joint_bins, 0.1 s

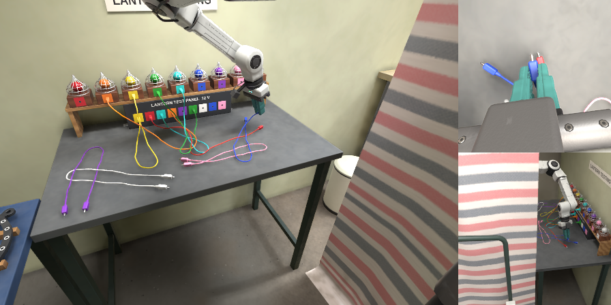R joints -14 86 124 89 -82 -36 -9, 751 -281 905, 11 -33 -94, -95 -31 0, 11. Torso joints 554. Base. Camera -33 187 1309, 76 -33 -56, -39 -92 1

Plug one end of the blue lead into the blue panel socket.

124 130 126 131 141 124 97 0 128 128 128 128
